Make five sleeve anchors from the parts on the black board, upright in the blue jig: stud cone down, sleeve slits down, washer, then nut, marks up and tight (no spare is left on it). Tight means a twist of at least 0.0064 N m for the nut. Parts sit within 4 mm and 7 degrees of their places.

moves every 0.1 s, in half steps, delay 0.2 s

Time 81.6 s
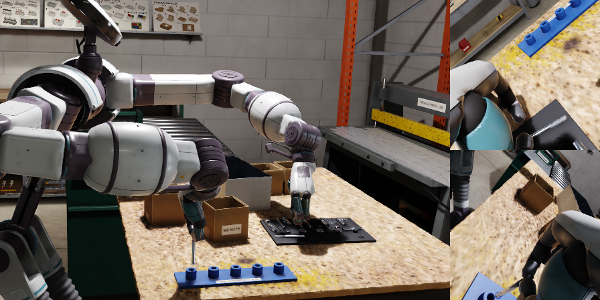C512 R486627585512599513476490597000t524546632i527568635m509555579e390558511 L556639659500600505494495600007t525462633i526422635m509446592e503560778

R497510500
R500508500
R500508500
R500508500
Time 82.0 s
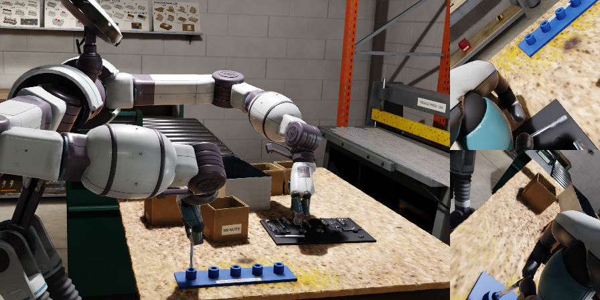C512 R485629585512599513476490597000t524546632i527568635m509555579e389558511 L556639659500600505494495600007t525462633i526422635m509446592e503560778

R500508500
R500508500
R500508500t501507498i501493496m500501500
R500510500
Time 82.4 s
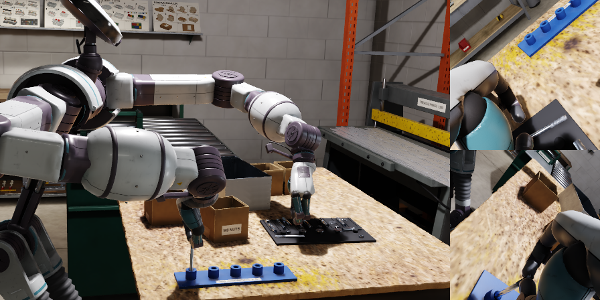C512 R485630585512599513476490597000t524546632i527568635m509555579e390558511 L556639659500600505494495600007t525462633i526422635m509446592e503560778

R500510500
R500510500
R500510500
R500510500
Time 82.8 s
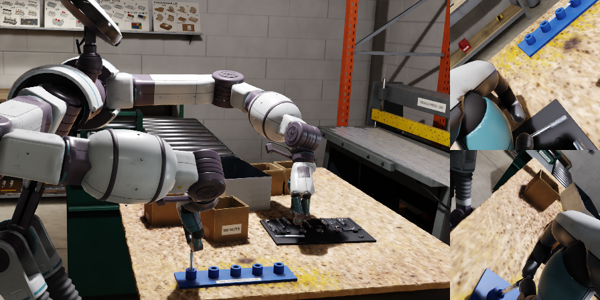C512 R485633585512599513476490597000t524546633i527568635m509556579e390559511 L556639659500600505494495600007t525462633i526422635m509446592e503560778

R500508500
R500506500
R500504500
R500504500
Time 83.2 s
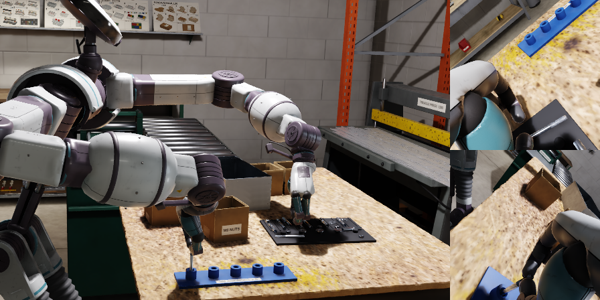C512 R485635585512599513476490597000t524546633i527568635m509556579e390559511 L556639659500600505494495600007t525462633i526422635m509446592e503560778

R500504500
R500504500
R500506500
R500500500
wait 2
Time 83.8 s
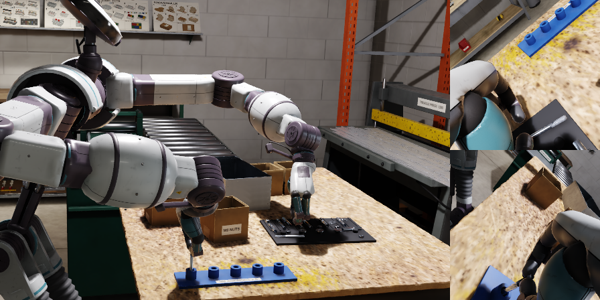C512 R485635585512599513476491597000t524546633i527568635m509556579e390559511 L556639659500600505494495600007t525462633i526422635m509446592e503560778

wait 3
Rt501503498i501496498
Rt501500500i500499500
Rt500499500i500501500
hold
Rt500499500i500501500
R500500500t500499500i500501500
Rt500495500i499505499m500500501
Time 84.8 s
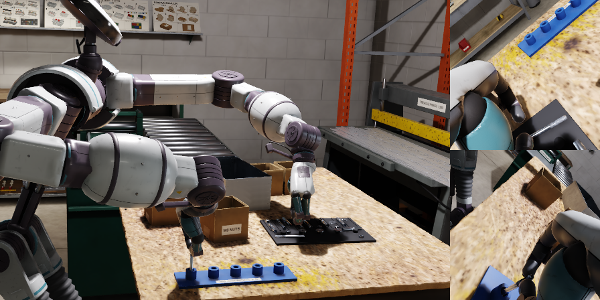C512 R485635585512599513476491597000t524544633i527570635m509556579e390559511 L556639659500600505494495600007t525462633i526422635m509446592e503560778

Rt500493501i499508500m500499506
Rt500495500i499506500m500498509
Rt500499500m500498509
Rm500500507
Rm500501505
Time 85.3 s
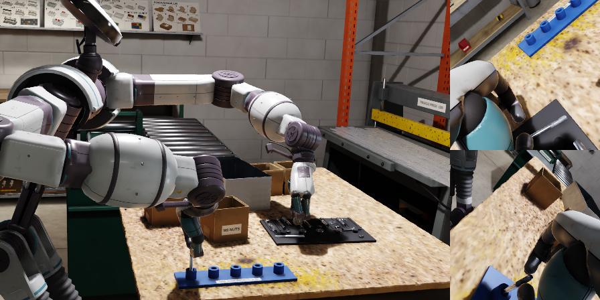C512 R485635585512599513476490597007t524538633i526577635m509554586e390559511 L556639659500600505494495600007t525462633i526422635m509446592e503560778

R500498500
R500494500
R500480500m500500501
R500462500
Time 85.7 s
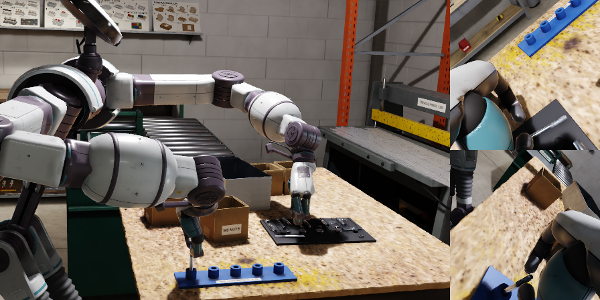C512 R485635585512599513476490597007t524539633i526577635m509554592e390559511 L556639659500600505494495600007t525462633i526422635m509446592e503560778

R500462500
R499480501
R500496500
hold
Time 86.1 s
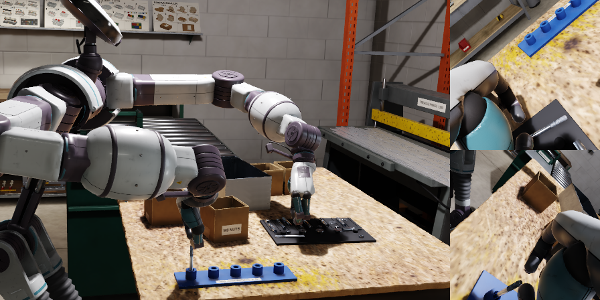C512 R485628585512598513476491597007t524539633i526577635m509554593e389558511 L556639659500600505494495600007t525462633i526422635m509446592e503560778

hold
hold
L494510497
L492522494
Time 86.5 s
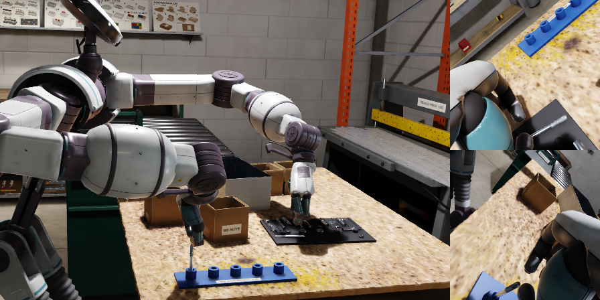C512 R485628584512599513476490597007t524539633i526577635m509554593e389558511 L557639659500600505494495600007t525462633i526422635m509446592e503560778

L489534491
L490538490
L492536491
L495528494e502512496
